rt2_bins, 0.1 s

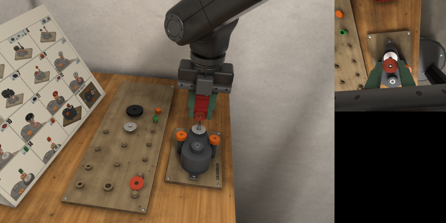R 506 3 101, 0 0 -100, -67 -74 0, 31. Camera 128 360 498, 65 -45 -61, -56 -83 2

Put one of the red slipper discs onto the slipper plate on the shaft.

0 128 128 125 128 128 128 205
